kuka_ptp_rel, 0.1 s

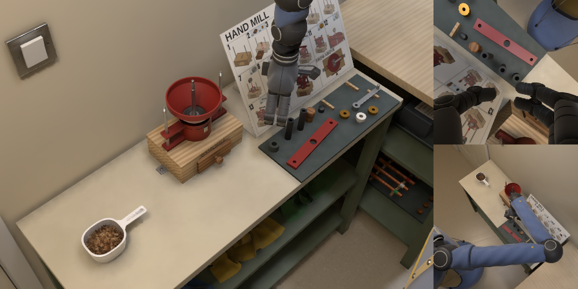R joints 109 54 -126 123 -67 -1 44, 605 -329 113, -1 1 -100, -36 93 2, 32, tips 0 -28 159, 15 26 160, -15 26 160. Torso joints 703. Base. Camera 243 515 1095, 34 -53 -78, -84 -55 0

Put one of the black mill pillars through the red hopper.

PTP_REL {A1 -0.90, A2 1.08, A3 0.68, A4 0.53, A5 -0.53, A6 -0.80, A7 -0.39}
